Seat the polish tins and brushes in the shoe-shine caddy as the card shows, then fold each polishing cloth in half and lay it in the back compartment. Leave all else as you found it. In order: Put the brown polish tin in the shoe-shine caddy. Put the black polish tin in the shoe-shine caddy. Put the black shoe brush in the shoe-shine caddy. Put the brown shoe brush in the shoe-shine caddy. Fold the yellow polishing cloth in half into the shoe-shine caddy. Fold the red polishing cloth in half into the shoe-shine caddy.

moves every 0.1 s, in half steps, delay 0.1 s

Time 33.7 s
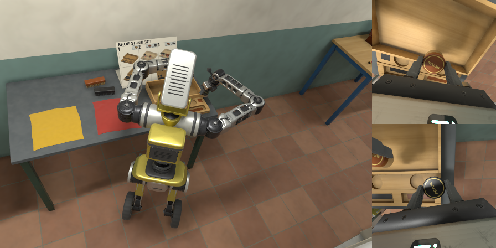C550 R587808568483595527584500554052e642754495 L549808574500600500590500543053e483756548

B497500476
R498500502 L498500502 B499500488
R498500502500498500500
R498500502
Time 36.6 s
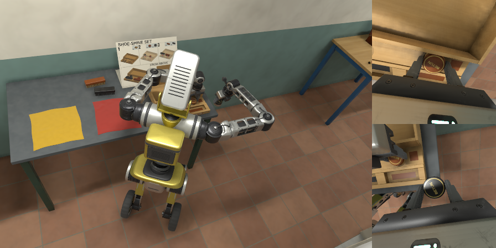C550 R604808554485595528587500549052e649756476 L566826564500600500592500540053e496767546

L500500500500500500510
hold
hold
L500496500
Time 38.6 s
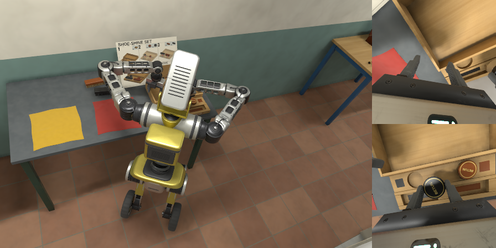C550 R542812549488595528591500541052e620751514 L498813559501600500593499465068e431759540

R424504494 L390504506500540502500
R446504495500502500500 L392504506500538502500
R472502496 L392502508500538502500
R492500499 L394502510500540500500
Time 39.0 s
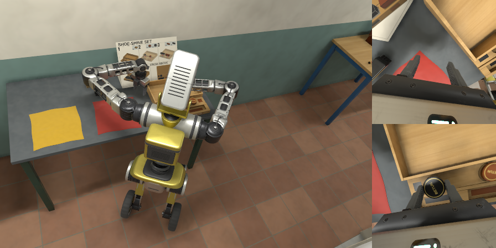C550 R527813548488595528592500539052e604751523 L471814560500600500577500436068e410762521

L393504512500540500500
L392504512500540502500
R500500500 L392504512500540502500
L393504512500538500500
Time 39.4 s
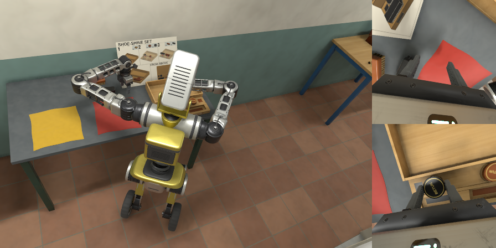C550 R527813548488595528592500540052e604751523 L448814563500600500555500416068e402763507

L395504514500538500500
L399504515500536502500
L418504511502526502500
L440502508502516502500
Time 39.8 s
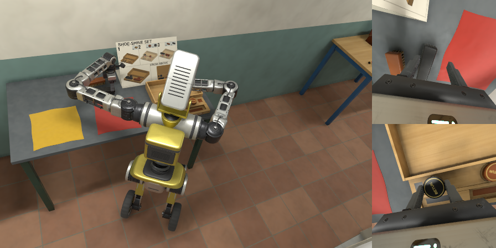C550 R527813548488595528592500540052e604751523 L427815566500600500533500406068e399763499

L467500506500508500500
hold
hold
hold
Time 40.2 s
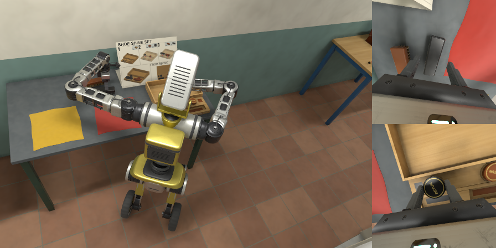C550 R527813548488595528592500540052e604751523 L423815567501600500530499404068e399763499

hold
R500524500
R498546500
R498546502
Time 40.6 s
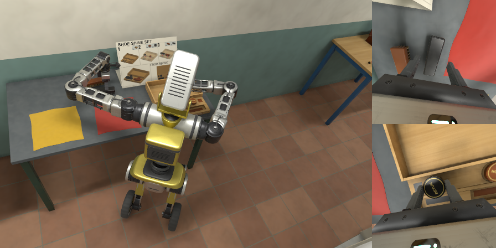C550 R527817548488595528592500540052e604752523 L423815567500600500530500404068e399763499

R498532502502500500500
R500526500
R500524498
R500516500
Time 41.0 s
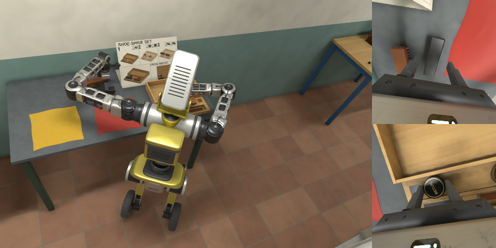C550 R526825548488595529592500539052e603758524 L423815567500600500530500404068e399763499

hold
hold
R500500500500500498511 L500524502500502502500
L502548502
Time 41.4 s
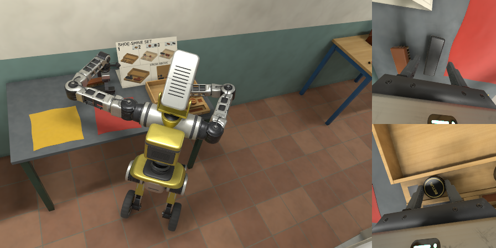C550 R526825548488595529592500540063e603758524 L423817567500600500529500404068e399763499

L500554502
R500496500 L500542500502500500500
R500474500e500478498 L500524500
R500452500
